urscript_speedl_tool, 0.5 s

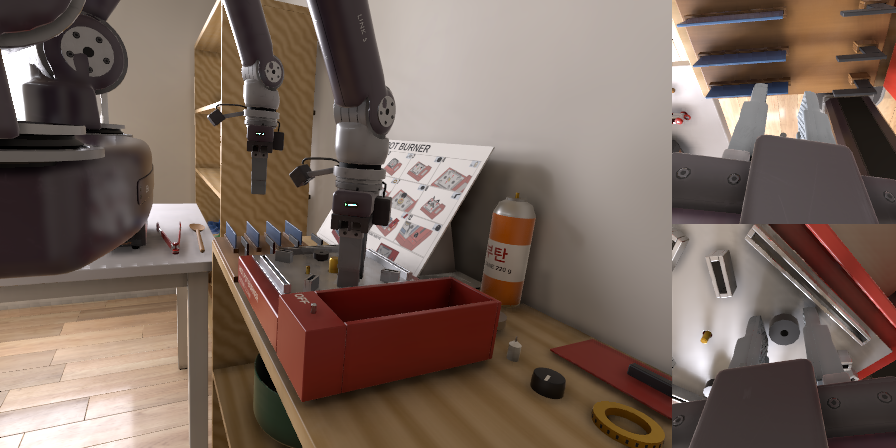R 35 188 524, 0 100 0, -22 0 -98, 34. L -152 111 802, -1 100 0, 16 0 -99, 30. Base. Camera 262, 2 22 98, 100 -7 0

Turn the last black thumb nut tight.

speedl(in_tool([0.000, 0.000, 0.001, -0.01, 0.00, -2.13]), a=5) # right
rq_move(163) # right
speedl(in_tool([0.000, 0.000, 0.000, 0.00, 0.00, 0.00]), a=5) # left
rq_move(175) # left
set_base([0.000, 0.000, 0.000])
